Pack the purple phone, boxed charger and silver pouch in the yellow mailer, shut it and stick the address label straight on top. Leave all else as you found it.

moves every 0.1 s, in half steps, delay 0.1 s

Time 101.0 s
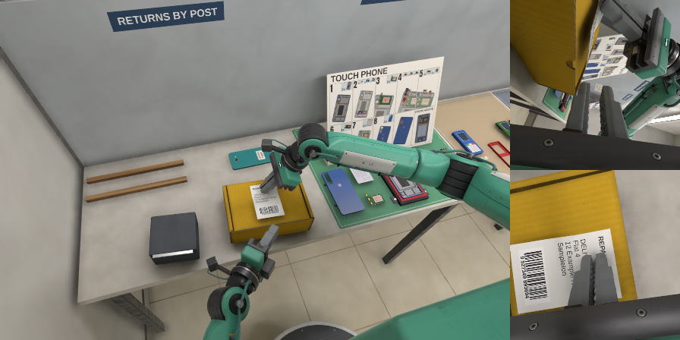C554 R516686366450586490481500598003e634647355 L523678330549513586499401515012e484673189

R503500494 L507490473
R505490487500500498525
R505486477500500500500
R509488469502500502500
R510492465
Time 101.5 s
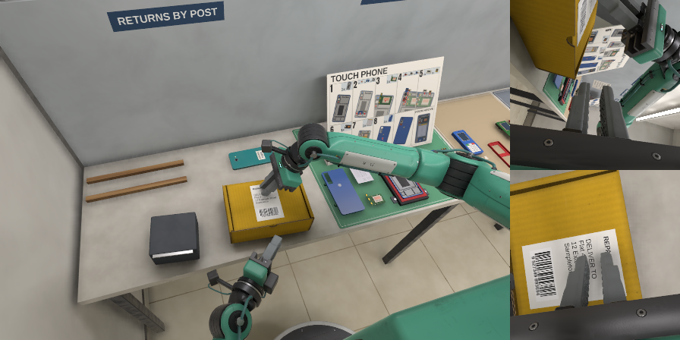C554 R516685363451586490481500598028e635647355 L523676325549511586499401513012e483671185

R508494467502500500500
R509496471502500500500
R509500473502500500500
R507504473
R505506477
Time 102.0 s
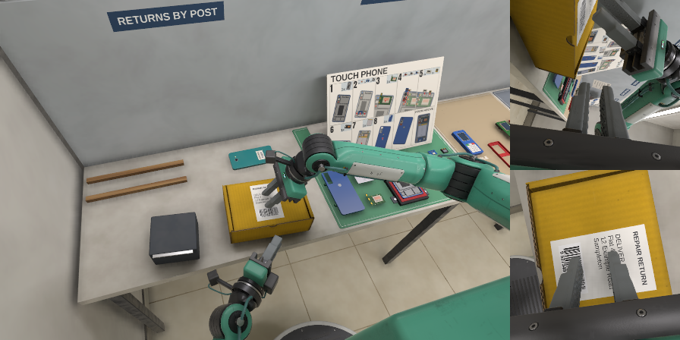C554 R518684355451587492481498598028e637649354 L524676325549511586499401513012e483671186

R504508485 L502498498
R503512492
R502512496
R502510498
hold
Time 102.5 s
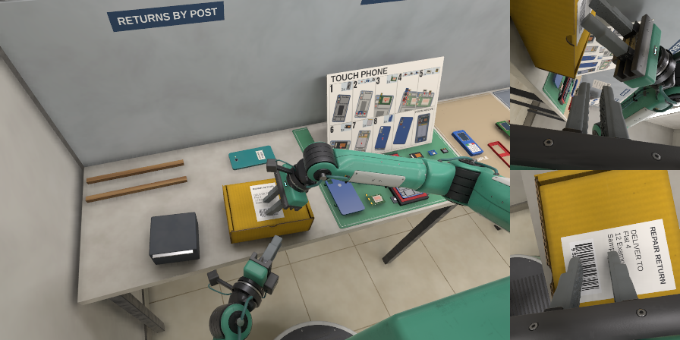C554 R518687352451587492481498598028e638650353 L524676325549511586499401513012e483671185

R502508500500500500500
hold
hold
R504484498 L485484492500500500540
R508458495500500498540 L464468482500500500540
R526438485500500500540 L453460475502500500540
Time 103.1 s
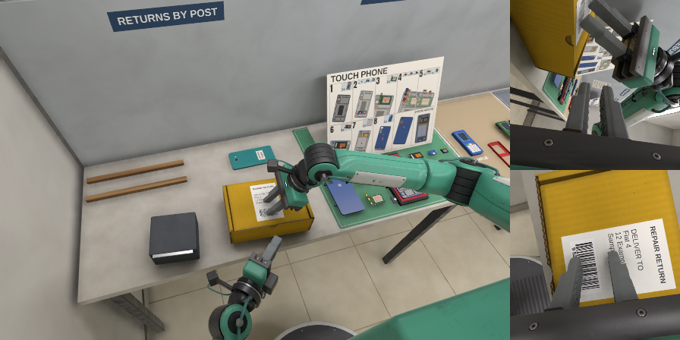C554 R519684352450586492481498598029e638649354 L521674324549511586499401514027e480668184

R549434474500500500540e537486508 L449454472502500500540
R567432466500500500540 L449452474500500502540
R576432461500500500531 L449452476500500500534
R578434461 L455460479
R574436461 L464468482
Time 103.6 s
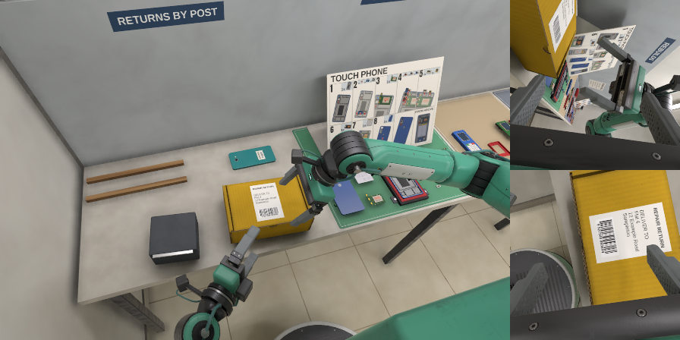C554 R534666344450586493481497598110e652644356 L506662317550511586499401513109e472657176

R563444469 L481482490
R551456474
R528476485
hold
L500498498
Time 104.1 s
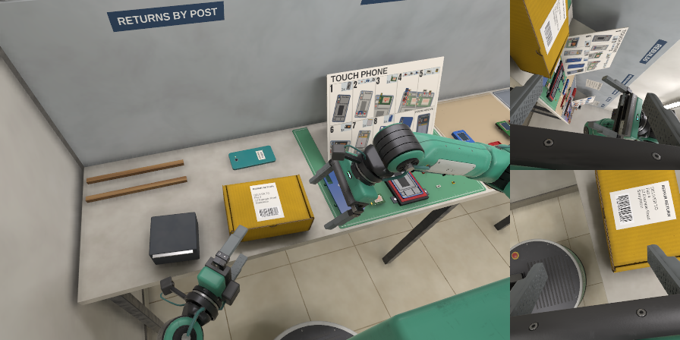C554 R547655337450587493481497598110e659640356 L503659316550511586499401513109e471656175

hold
hold
hold
hold
hold
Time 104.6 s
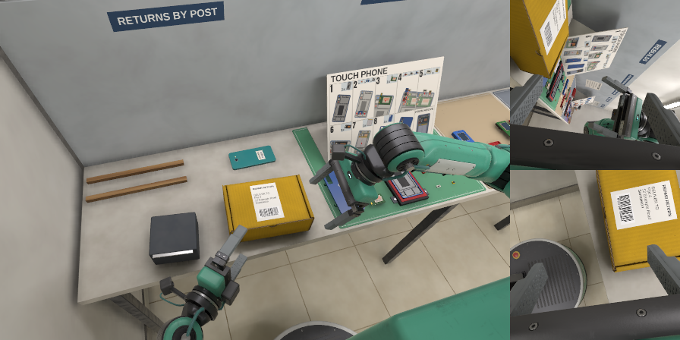C554 R547655337451587492481498598110e659640356 L502659315550511586499401513109e471656175

hold
hold
hold
hold
hold
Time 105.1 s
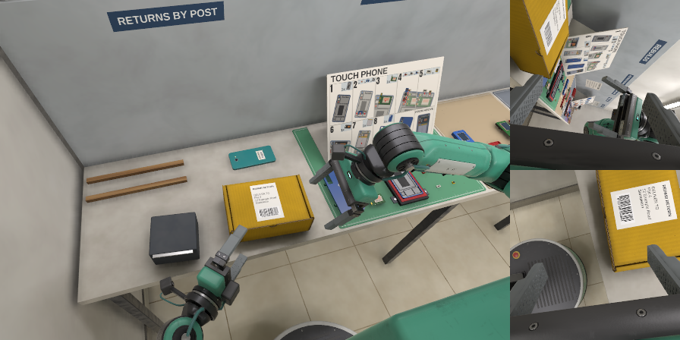C554 R547655338451587492481498598110e659640356 L502659315550511586499401513109e471656175

done
